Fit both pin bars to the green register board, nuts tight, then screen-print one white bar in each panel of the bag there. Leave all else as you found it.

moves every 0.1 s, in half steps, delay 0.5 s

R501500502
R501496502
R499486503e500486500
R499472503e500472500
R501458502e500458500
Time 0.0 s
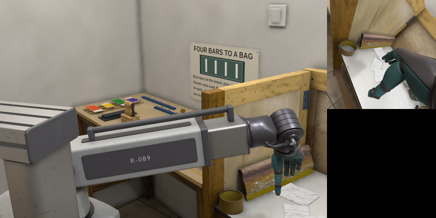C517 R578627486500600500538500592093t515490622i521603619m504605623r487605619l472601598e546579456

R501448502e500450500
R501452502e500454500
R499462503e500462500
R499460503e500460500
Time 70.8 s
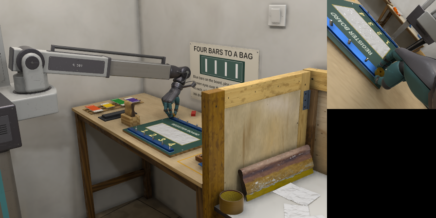C517 R507650720500600500432500426021t515528622i524563622m506565623r492528564l483531556e502595730

R502500501500412500500t499494500i500508500m500508500r500500503l500500503
R502500501500402500500i499509500m500508500l499500505
R500500500500398500500t500496500i500506500r499502509l499501510
R501500498498398499500l500500506
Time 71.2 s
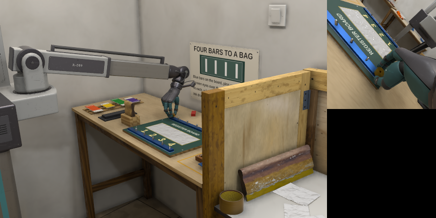C517 R506650720500600500440500420025t516525622i524566623m507566623r492528565l483531557e501595731

R501500498498400499500r499501504l501500506
R501500498501398498500r500501503l500500505
R500500500501398498500r500501503
R500500500501398498500r500501503
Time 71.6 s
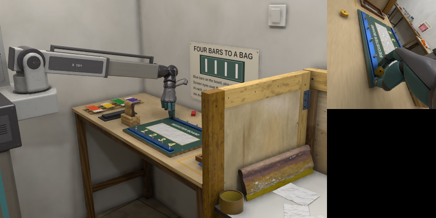C517 R506650720499600501509501400039t515520622i524575623m507575623r492529569l482531562e482594732

R501500498501398498500l500501502
R501500498501400498500
R501498498501400498500
R501498498501402498500
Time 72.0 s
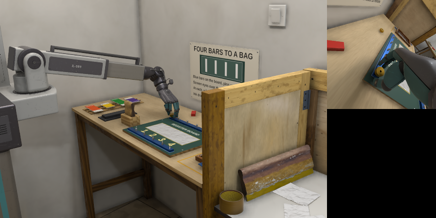C517 R506650720499600500566501425040t515520622i524575623m507575623r492530575l482531568e469594725

R501498498503406499500
R503500499503408499500
R504500498503410499500
R504500498503406499500
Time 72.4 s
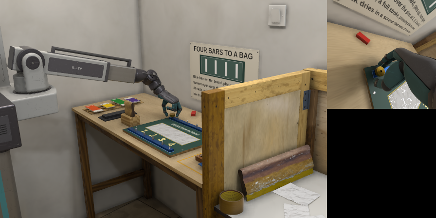C517 R506650720499600499599501489040t515520622i524575623m507575623r492531578l482532570e459593709

R503498499503402499500
R503498499502400501500
R503498499502398501500
R503500499502400501500
